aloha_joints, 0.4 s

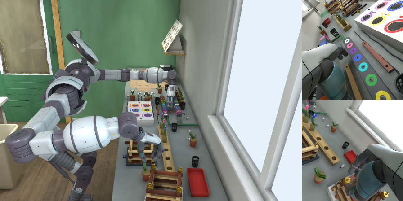R joints 129 101 -82 106 106 -68 -21, 564 -614 219, 1 0 -100, 90 43 1, 30, tips 21 33 153, 34 83 154, 9 83 154. L joints 96 53 -56 78 107 -87 -74, 772 348 31, 0 0 -100, 8 100 0, 119, tips 21 39 134, 29 -155 135, 6 -155 136. Torso joints 336. Base. Camera 507 -1596 976, 5 91 -42, 100 -4 3
[1.673, 0.921, -0.986, 1.360, 1.875, -1.515, -1.299, 1.00, 0.021, 0.039, 0.134, 0.029, -0.155, 0.135, 0.006, -0.155, 0.136, 2.246, 1.755, -1.431, 1.845, 1.846, -1.183, -0.372, 0.25, 0.021, 0.033, 0.153, 0.034, 0.083, 0.154, 0.009, 0.083, 0.154, 0.336, 0.000, 0.000, 0.000]

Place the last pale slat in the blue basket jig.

[1.659, 0.919, -0.985, 1.356, 1.869, -1.504, -1.309, 1.00, 0.021, 0.039, 0.134, 0.030, -0.154, 0.135, 0.006, -0.155, 0.136, 2.247, 1.755, -1.431, 1.844, 1.846, -1.183, -0.372, 0.25, 0.022, 0.033, 0.153, 0.034, 0.083, 0.154, 0.009, 0.083, 0.154, 0.336, 0.000, 0.000, 0.000]
